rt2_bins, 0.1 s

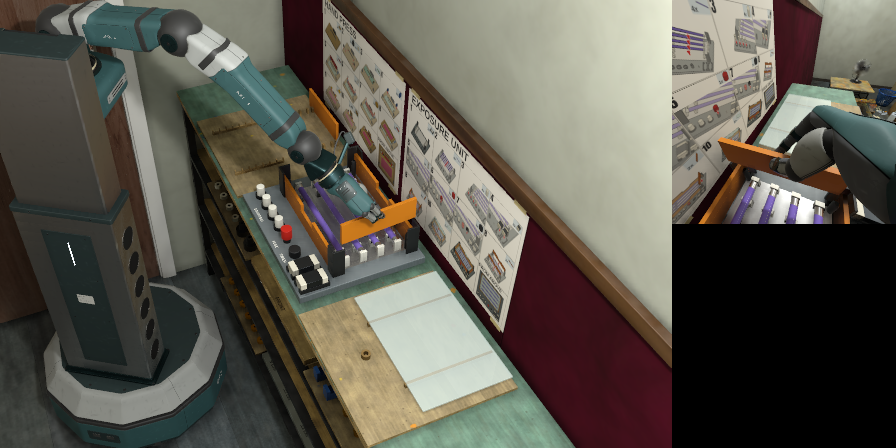R -93 -776 990, 40 -48 -78, -82 -56 -8, 0, tips 14 34 124, 17 52 125, 6 45 63. Base. Camera -1446 -933 2225, 72 14 -68, 19 -98 0

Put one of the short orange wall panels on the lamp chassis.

0 126 132 125 123 127 126 255 128 128 128 128 128 128 128 128 128 128 128 128
